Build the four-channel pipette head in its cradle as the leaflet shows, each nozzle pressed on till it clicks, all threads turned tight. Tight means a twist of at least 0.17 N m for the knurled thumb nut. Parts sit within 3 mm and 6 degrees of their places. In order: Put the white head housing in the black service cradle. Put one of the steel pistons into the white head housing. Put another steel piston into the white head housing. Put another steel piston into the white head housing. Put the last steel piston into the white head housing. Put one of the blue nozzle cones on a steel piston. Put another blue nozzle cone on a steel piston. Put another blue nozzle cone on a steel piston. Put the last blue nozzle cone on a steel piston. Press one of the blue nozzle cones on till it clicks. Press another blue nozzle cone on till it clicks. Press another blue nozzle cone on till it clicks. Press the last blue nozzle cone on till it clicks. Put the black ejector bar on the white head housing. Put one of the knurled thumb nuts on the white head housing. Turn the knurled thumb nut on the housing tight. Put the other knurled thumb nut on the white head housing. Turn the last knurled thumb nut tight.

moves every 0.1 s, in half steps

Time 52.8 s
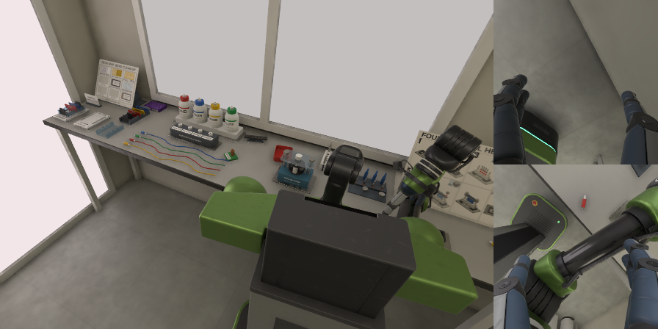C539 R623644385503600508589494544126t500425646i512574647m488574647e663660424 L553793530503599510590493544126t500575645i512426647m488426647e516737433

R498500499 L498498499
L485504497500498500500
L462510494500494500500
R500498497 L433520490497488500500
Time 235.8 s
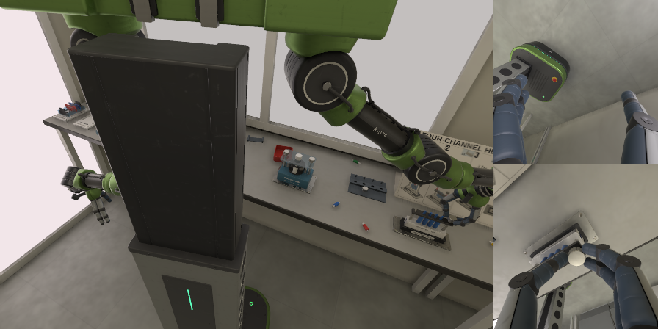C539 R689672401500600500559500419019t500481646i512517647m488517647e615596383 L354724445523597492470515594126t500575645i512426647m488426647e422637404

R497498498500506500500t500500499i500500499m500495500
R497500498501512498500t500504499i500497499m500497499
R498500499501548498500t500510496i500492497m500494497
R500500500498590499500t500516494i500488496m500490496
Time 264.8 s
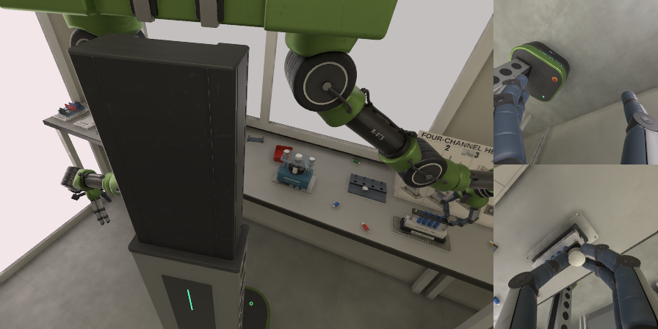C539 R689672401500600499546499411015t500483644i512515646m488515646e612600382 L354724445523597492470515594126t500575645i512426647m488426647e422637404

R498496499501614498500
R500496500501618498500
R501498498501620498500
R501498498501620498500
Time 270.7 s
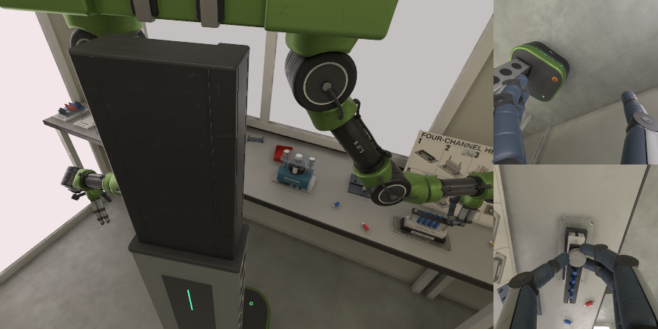C539 R689673401500600499473499404013t500484644i512514646m488515646e598615382 L354723445523597492470515594126t500575645i512426647m488426647e422637404

hold
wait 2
Rt500525487i500480491m500478490
Rt500509497i500493498m500492498
Rt500499500i500501500m500501500
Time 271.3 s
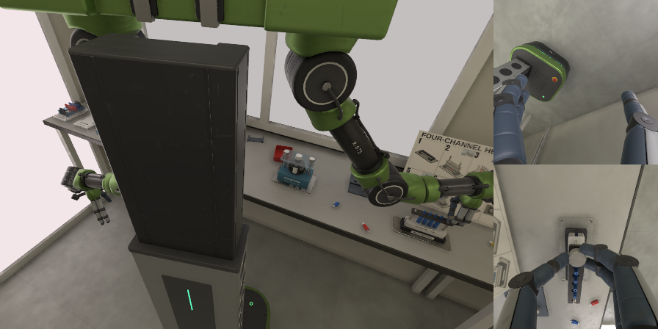C539 R689672401500600499468499405015t500483644i512514646m488516646e597616382 L354723445523597492470515594126t500575645i512426647m488426647e422637404

Rt500498500i500502500m500502500
Rt500497500i500503500m500503500
Rt500497500i500504500m500503500
Rt500495500i500507500m500505500
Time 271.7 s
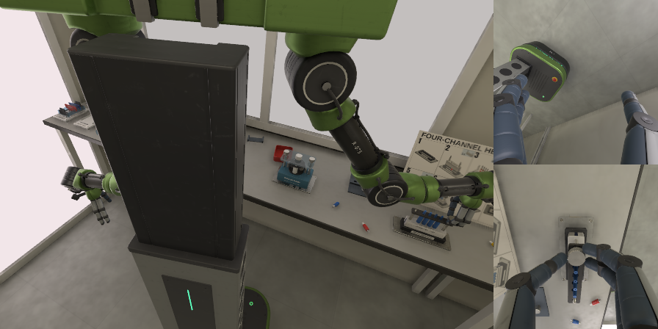C539 R689673401500600499468499405022t500479644i512518646m488520646e597616382 L354724445523597492470515594126t500575645i512426647m488426647e422637404

Rt500495501i500508500
Rt500497501i500505500
Ri500502500
R500494497
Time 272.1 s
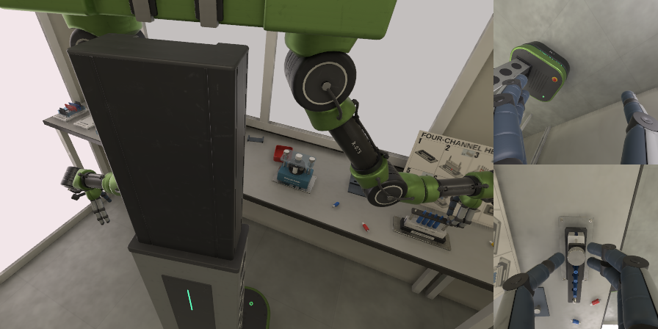C539 R689672401500600499467500405031t500475645i512524646m488523646e597616382 L354724445523597492470515594126t500575645i512426647m488426647e422637404

R500476497
R497452500
R488430509501496496500
R478424523499490492500
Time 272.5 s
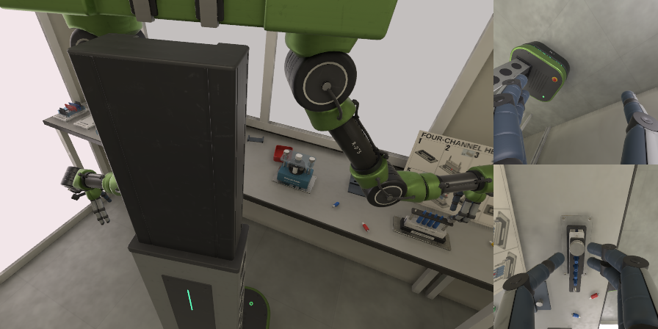C539 R688664402502600500469500405031t500476645i512524646m488523646e596617382 L354724445523597492470515594126t500575645i512426647m488426647e422637404

R459448542498480486500
R445482561497472480500
R431510576497466478500
R427518583497464478500
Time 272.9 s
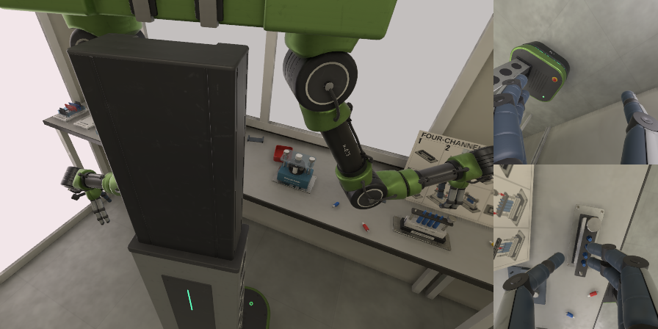C539 R679661413513599499485501401031t500476645i512524646m488523646e587623385 L354724445523597492470515594126t500575645i512426647m488426647e422637404

R423518587496462482500
R422514589498460486500
R420512592500456493500
R420512592501456498500
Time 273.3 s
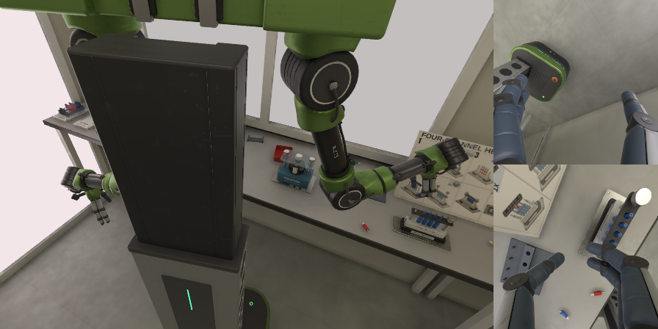C539 R666664429521598502510499400031t500476645i512524646m488523646e575629389 L354724445523597492470515594126t500575645i512426647m488426647e422637404

R421518593499456504500
R422530592498458509500
R426544590495460514500
R430556585494462518500
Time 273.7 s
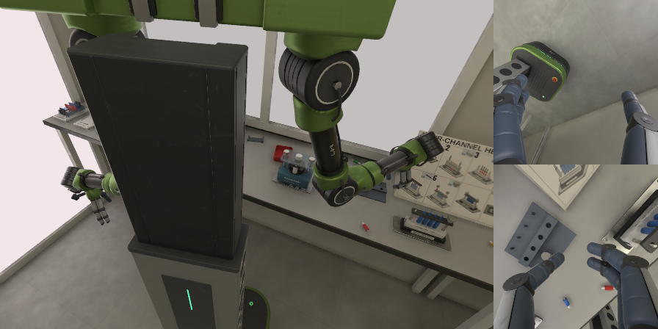C539 R652670445515599504535499406031t500476645i512524646m488523646e571630393 L354724445523597492470515594126t500575645i512426647m488426647e422637404

R435564581493464520500
R439566576492466521500
R448560564491470518500
R459548549494476515500
